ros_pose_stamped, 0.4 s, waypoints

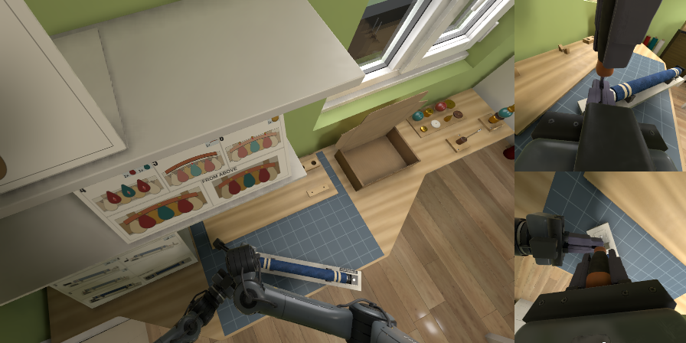R 212 40 163, 0 0 -100, 93 -35 0, 31. L 207 45 95, 73 -66 -20, -67 -74 0, 6. Base. Head 0 69. Camera 216 0 988, 36 0 -93, 0 -100 0
right_pose: {position: {x: 0.2124, y: 0.0396, z: 0.1633}, orientation: {x: 0.823, y: 0.568, z: 0.001, w: 0.001}}
right_gripper: {position: 0.0310}
left_pose: {position: {x: 0.2067, y: 0.0452, z: 0.0947}, orientation: {x: 0.723, y: -0.280, z: 0.590, w: 0.227}}
left_gripper: {position: 0.0059}
base: {forward: 0.0000, left: 0.0000, turn_left: 0.000}
head: {pan: 0.001, tilt: 1.200}

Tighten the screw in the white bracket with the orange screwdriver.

right_pose: {position: {x: 0.2124, y: 0.0392, z: 0.1633}, orientation: {x: 0.822, y: 0.570, z: 0.001, w: 0.001}}
right_gripper: {position: 0.0539}
left_pose: {position: {x: 0.2057, y: 0.0452, z: 0.0946}, orientation: {x: 0.723, y: -0.281, z: 0.589, w: 0.226}}
left_gripper: {position: 0.0000}
head: {pan: -0.001, tilt: 1.199}
